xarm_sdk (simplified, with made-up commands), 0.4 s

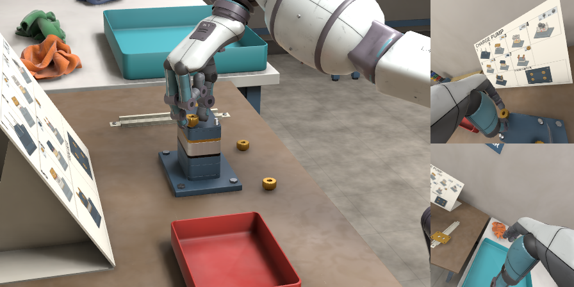R 545 -429 445, 0 0 -100, 100 0 0, 119, tips 21 -14 152, 30 130 154, 6 130 155. L 723 208 136, 0 0 -100, -74 -67 0, 12, tips 19 -35 153, 24 -78 155, 9 -56 79. Camera 837 1342 585, -12 -91 -40, -99 13 1
right.set_servo_cartesian([544.6, -429.2, 444.6, 179.8, 0.0, 89.9])
right.set_gripper_position(850)
right.move_thumb(21.3, -13.5, 151.9)
right.move_index(30.0, 129.6, 153.6)
right.move_middle(5.7, 130.2, 154.5)
left.set_servo_cartesian([722.5, 208.2, 136.3, -179.8, -0.1, -48.0])
left.set_gripper_position(84)
left.move_thumb(19.1, -34.8, 153.1)
left.move_index(23.8, -78.3, 154.5)
left.move_middle(8.9, -55.6, 79.4)

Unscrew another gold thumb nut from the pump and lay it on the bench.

right.set_servo_cartesian([545.0, -429.2, 444.5, 179.8, -0.1, 89.9])
left.set_servo_cartesian([723.4, 207.2, 136.3, -179.6, 0.0, -51.4])
left.set_gripper_position(108)
left.move_thumb(20.7, -32.9, 153.1)
left.move_index(23.1, -82.4, 154.6)
left.move_middle(8.9, -53.6, 83.4)
